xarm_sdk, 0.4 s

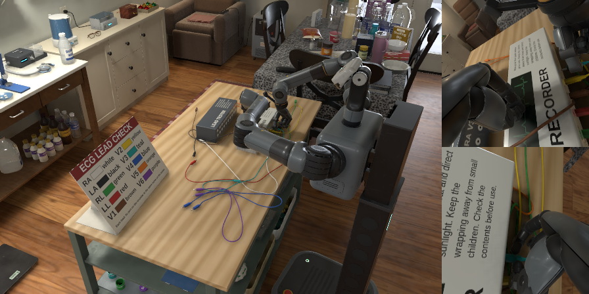R 483 -341 32, 9 46 -88, -34 -82 -46, 1, tips 14 33 107, 25 56 110, 6 45 63, -14 43 57. L 578 -231 100, -1 -2 -100, -50 87 -1, 0, tips 15 -45 122, 24 -51 124, 6 -50 124, -13 -52 121. Base. Camera -229 1270 1129, 45 -69 -57, -84 -55 0
right.set_servo_cartesian([483.5, -340.9, 32.0, -152.2, 4.7, -20.1])
right.set_gripper_position(9)
right.move_thumb(13.6, 32.8, 107.3)
right.move_index(24.7, 55.7, 109.9)
right.move_middle(5.6, 44.9, 63.1)
right.move_ring(-13.6, 43.1, 56.5)
left.set_servo_cartesian([578.3, -230.8, 100.5, -179.4, -0.8, -150.1])
left.set_gripper_position(0)
left.move_thumb(15.1, -45.3, 121.6)
left.move_index(23.8, -51.1, 124.4)
left.move_middle(5.6, -50.4, 124.2)
left.move_ring(-13.0, -51.6, 121.0)
base.move(0.0, 0.0, 0.0)

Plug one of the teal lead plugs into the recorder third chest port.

right.set_servo_cartesian([489.1, -342.0, 29.6, -150.1, -3.2, -16.8])
right.set_gripper_position(92)
right.move_thumb(16.8, 28.3, 107.3)
right.move_index(25.8, 64.3, 108.8)
right.move_middle(5.6, 44.9, 69.4)
right.move_ring(-13.6, 42.1, 61.5)
left.set_servo_cartesian([576.8, -227.6, 84.5, -180.8, -0.9, -150.2])
left.move_thumb(16.1, -41.6, 121.5)
left.move_index(23.8, -51.3, 125.5)
left.move_middle(5.6, -51.6, 125.2)
left.move_ring(-12.6, -51.7, 121.0)
